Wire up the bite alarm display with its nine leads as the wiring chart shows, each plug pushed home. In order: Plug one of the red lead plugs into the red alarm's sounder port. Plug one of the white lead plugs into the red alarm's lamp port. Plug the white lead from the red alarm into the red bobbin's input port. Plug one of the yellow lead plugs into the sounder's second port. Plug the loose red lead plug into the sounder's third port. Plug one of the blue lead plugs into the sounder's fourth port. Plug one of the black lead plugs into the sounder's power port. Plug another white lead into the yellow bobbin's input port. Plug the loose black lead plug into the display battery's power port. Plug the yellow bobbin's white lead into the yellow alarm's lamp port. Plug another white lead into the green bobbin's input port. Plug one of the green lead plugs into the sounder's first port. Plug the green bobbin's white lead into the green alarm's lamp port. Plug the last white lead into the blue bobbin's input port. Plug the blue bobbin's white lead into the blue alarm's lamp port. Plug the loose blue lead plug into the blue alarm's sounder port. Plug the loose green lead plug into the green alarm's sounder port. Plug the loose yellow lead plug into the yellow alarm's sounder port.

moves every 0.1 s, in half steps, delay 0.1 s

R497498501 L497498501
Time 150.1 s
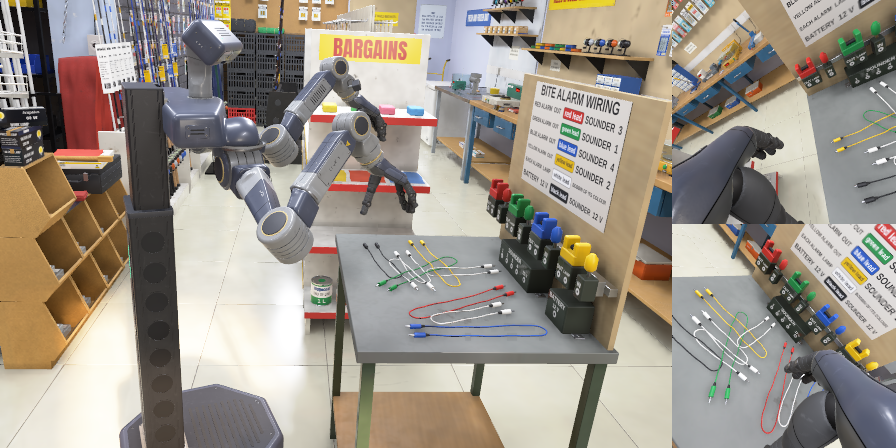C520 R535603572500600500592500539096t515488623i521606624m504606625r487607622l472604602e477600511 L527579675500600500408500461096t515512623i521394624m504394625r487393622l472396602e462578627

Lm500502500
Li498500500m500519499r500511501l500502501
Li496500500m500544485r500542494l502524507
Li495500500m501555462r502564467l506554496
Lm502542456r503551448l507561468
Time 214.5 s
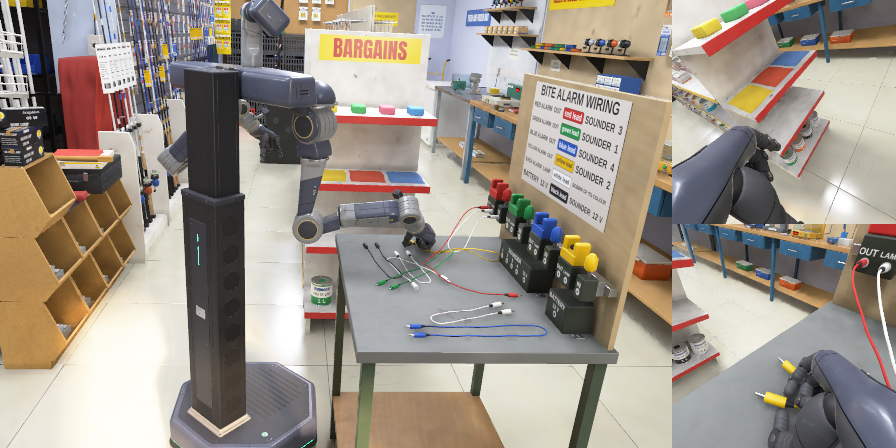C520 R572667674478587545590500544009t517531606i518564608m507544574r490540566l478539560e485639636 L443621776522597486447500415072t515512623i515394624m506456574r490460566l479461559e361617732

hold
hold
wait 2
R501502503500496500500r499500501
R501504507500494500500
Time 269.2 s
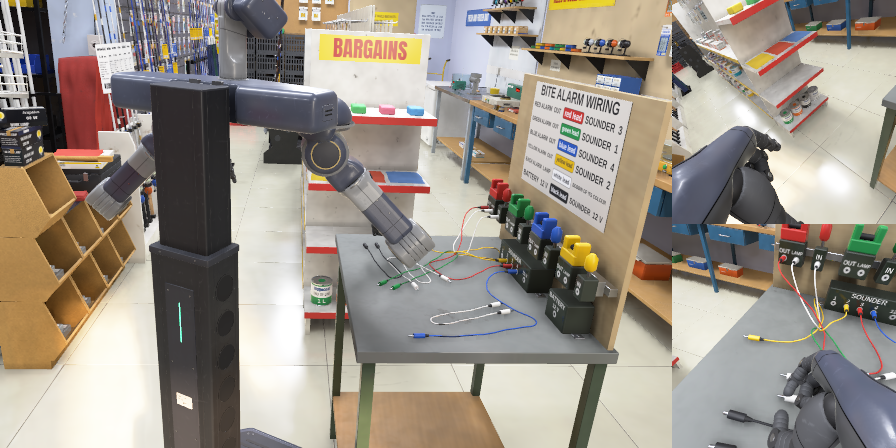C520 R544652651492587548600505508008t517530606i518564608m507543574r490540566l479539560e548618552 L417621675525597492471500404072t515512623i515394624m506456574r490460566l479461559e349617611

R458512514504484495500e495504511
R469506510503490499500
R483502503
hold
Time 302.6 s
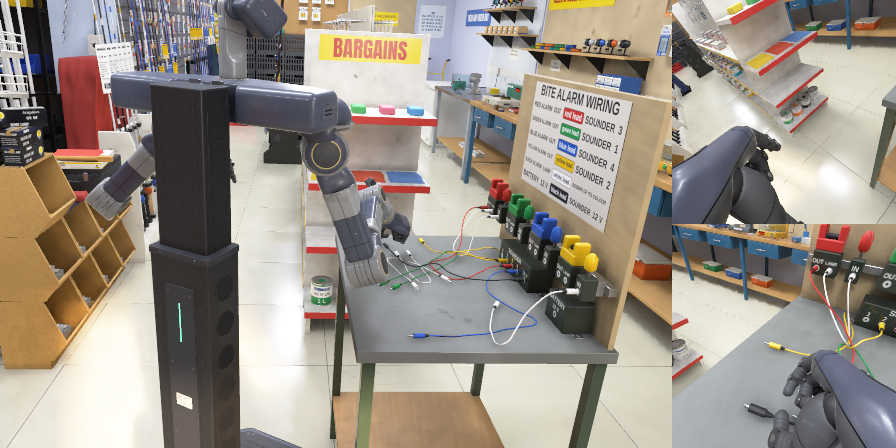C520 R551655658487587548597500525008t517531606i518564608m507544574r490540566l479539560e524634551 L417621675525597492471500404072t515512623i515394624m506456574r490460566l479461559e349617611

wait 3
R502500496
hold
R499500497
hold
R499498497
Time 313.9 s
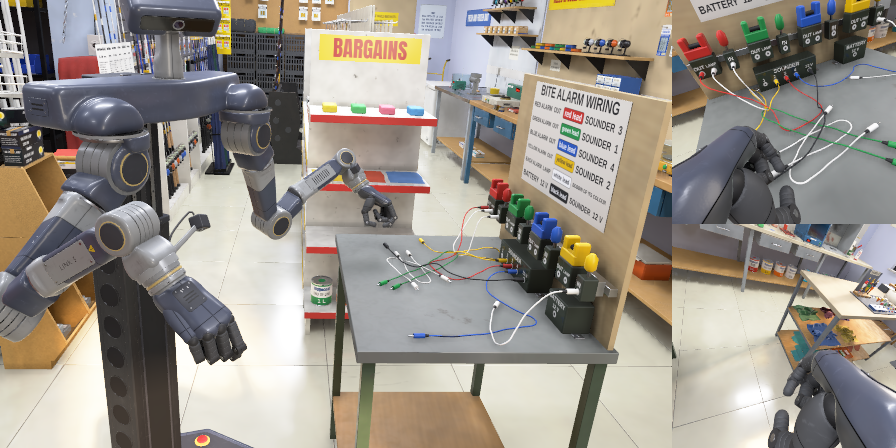C520 R460620432515597521580500440008t517531606i518564608m507544574r490540566l479539560e368615453 L539641642501592460400500496008t518469606i518436608m506457574r490460566l479461560e459632624

L479452408509522500500
L479452408509524500500
L477452408509524500500
L478452410507522499500
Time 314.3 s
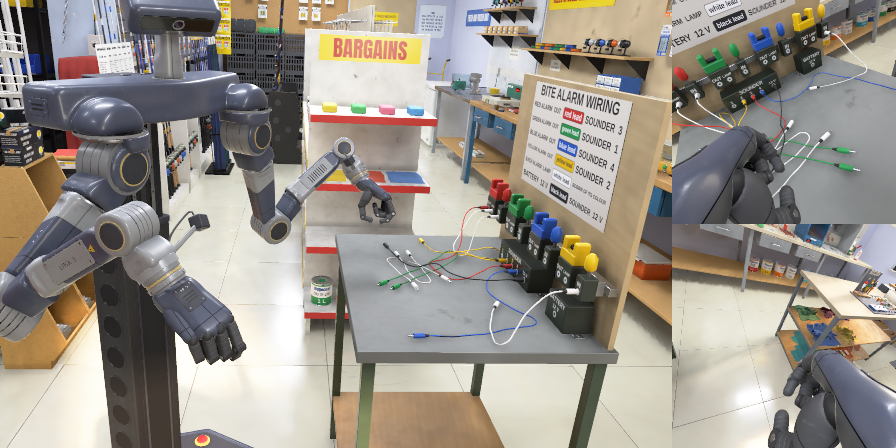C520 R460620432515597521580500440008t517531606i518564608m507544574r490540566l479539560e368615453 L534631621496595468401500514008t518469606i518436608m506457574r490460566l479461560e459634620

L481456418507520499500e513494506
L483462432507516499500e515492511
L486474454504512500500
L491484472501508498500
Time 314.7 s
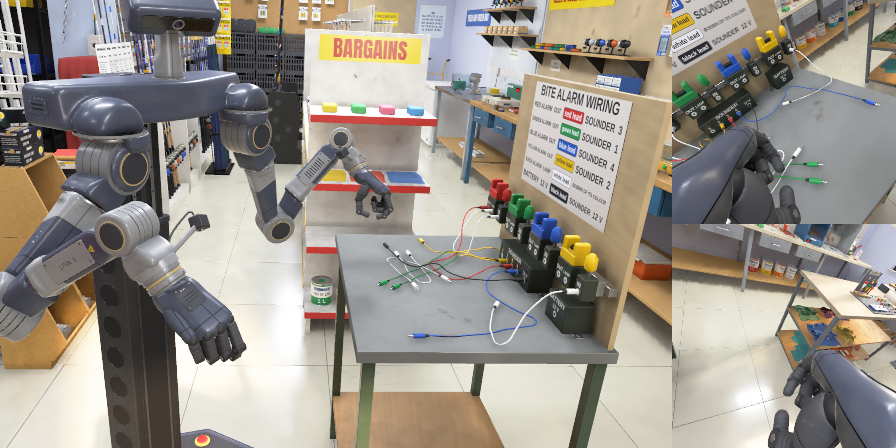C520 R460620432515597521580500440008t517531606i518564608m507544574r490540566l479539560e368615453 L530622605493597475404500527008t518469606i518436608m506457574r490460566l479461560e462633620

L497492488
hold
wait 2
L497498501
hold
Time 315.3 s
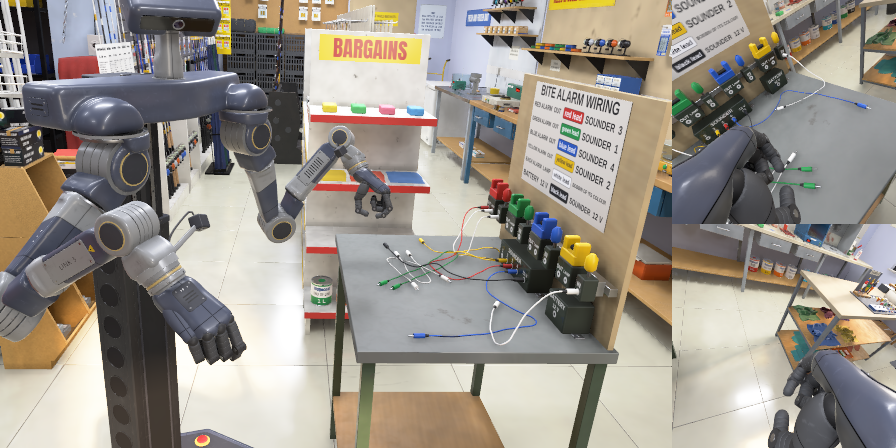C520 R460620432515597521580500440008t517531606i518564608m507544574r490540566l479539560e368615453 L529620602493597475404500529008t518469606i518436608m506457574r490460566l479461560e463632620

B501500503
B502500509
B503499517
B504499523
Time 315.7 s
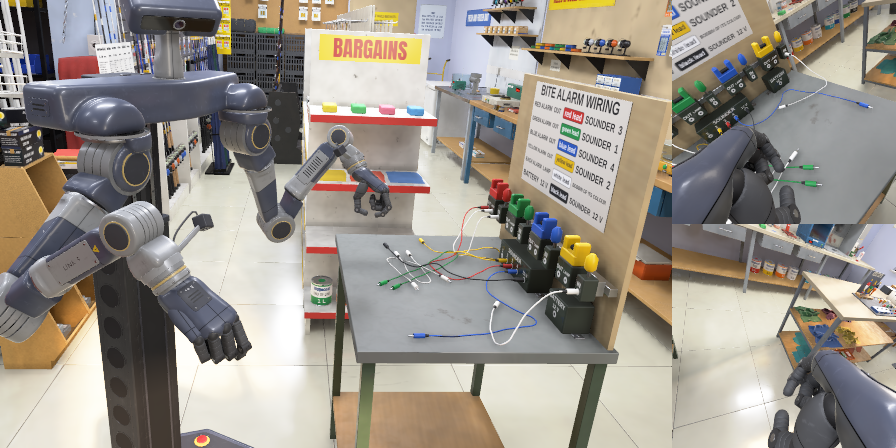C520 R461620432515597521581500441008t517531606i518564608m507544574r490540566l479539560e370615453 L529620603493597475404500528008t518469606i518436608m506457574r490460566l479461560e462632621

B505499529
B506499536
L499500502 B507499542
B508498547
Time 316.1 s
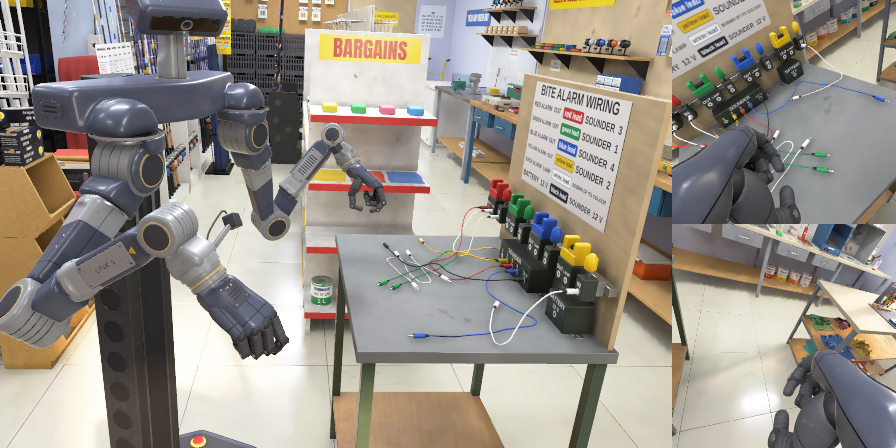C520 R474620436513597522586500448008t517531606i518564608m507544574r490540566l479539560e381615448 L526620613495597474402500519008t518469606i518436608m506457574r490460566l479461560e458632624

B509498553
B510498558
B510498562
B511498567
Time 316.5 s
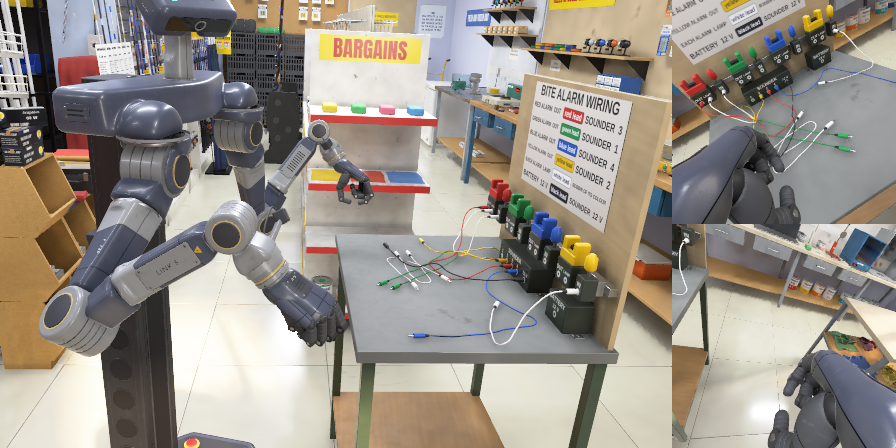C520 R499620448509597524594500465008t517531606i518564608m507544574r490540566l479539560e402615444 L517620631500597474400500501008t518469606i518436608m506457574r490460566l479461560e450632630

B512498571
B513498574
B513498576
B513498579
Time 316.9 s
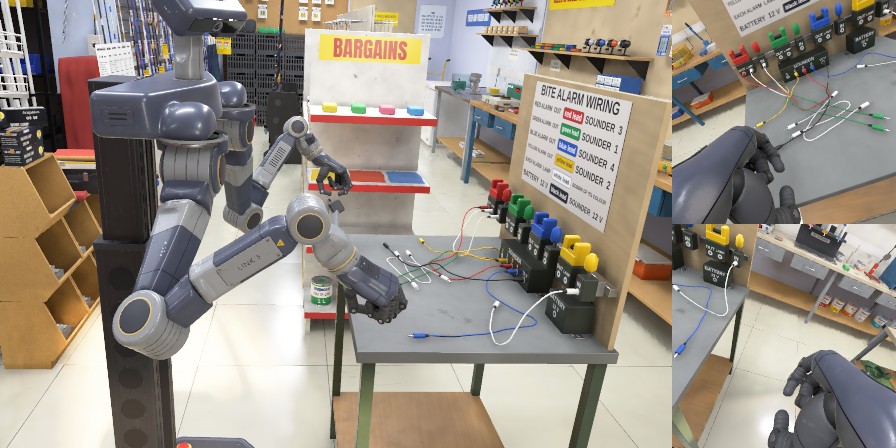C520 R525620469503597526599500487008t517531606i518564608m507544574r490540566l479539560e430615443 L502620652506597475402500478008t518469606i518436608m506457574r490460566l479461560e437632635

B514498581
B514498582
B514498582
B514498582
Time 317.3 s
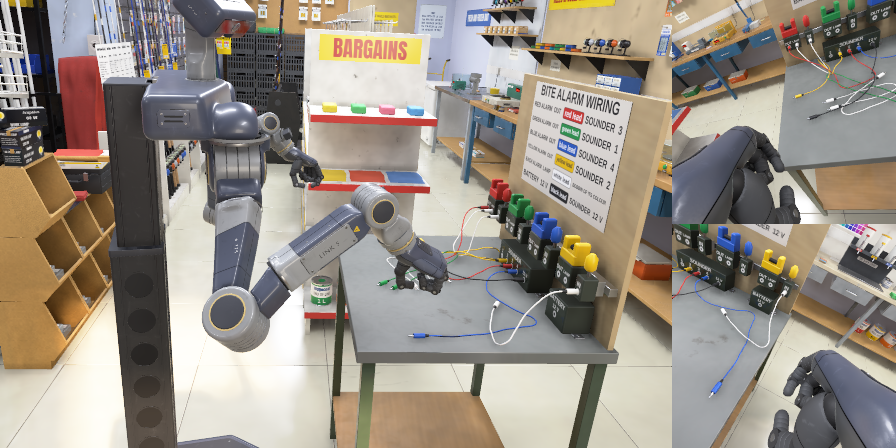C520 R548620499497597526599500512008t517531606i518564608m507544574r490540566l479539560e463615449 L480620670512597477411500455008t518469606i518436608m506457574r490460566l479461560e421632637

B514498582
B514498581
B514497580
L498500499499500502500 B513497577
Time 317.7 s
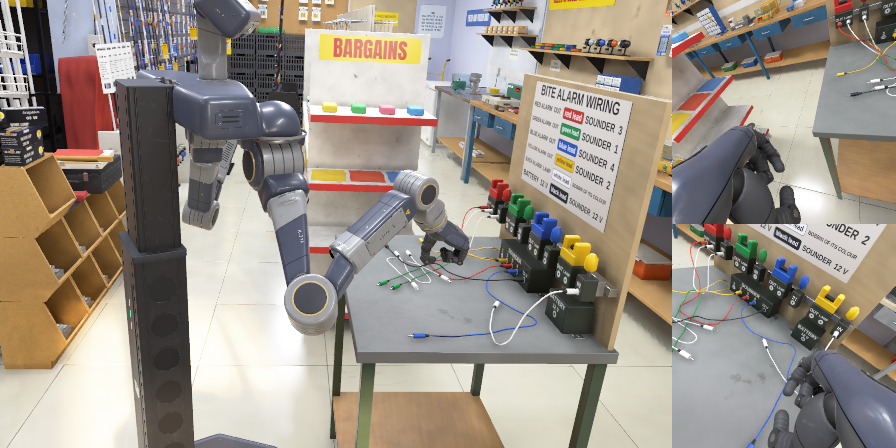C520 R563620533490597524593500537008t517531606i518564608m507544574r490540566l479539560e493615464 L454620682518597481425500434008t518469606i518436608m506457574r490460566l479461560e406632635

B513498575
B512498572
B512498568
B511498564
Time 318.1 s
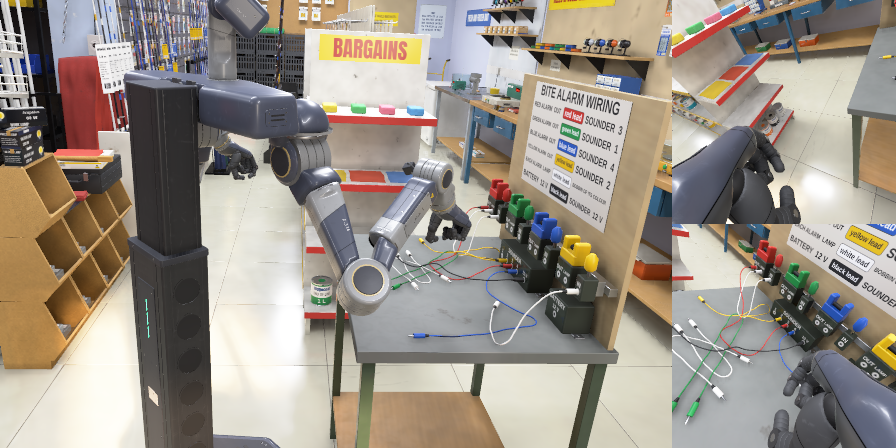C520 R568620567485597521582500557008t517531606i518564608m507544574r490540566l479539560e517615484 L429621687521597485442499418008t518469606i518436608m506457574r490460566l479461560e392632631

B510499559
B509499554
B508498549
B507498544
